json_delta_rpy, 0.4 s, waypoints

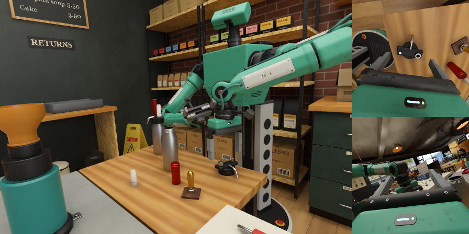R 440 178 224, 46 77 43, 89 -39 -25, 104. L 450 321 74, 1 -1 -100, 100 -4 1, 110. Base. Camera 908 788 323, -49 -85 -18, -86 51 -6

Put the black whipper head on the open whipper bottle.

{"right": {"position": {"x": 56.7, "y": -10.9, "z": -66.3}, "rotation": {"roll": -17.0, "pitch": 9.1, "yaw": -22.9}}, "left": {"position": {"x": -0.2, "y": -0.1, "z": -0.2}}, "base": {"forward": 0.1, "left": -0.1, "turn_left": 0.0}}
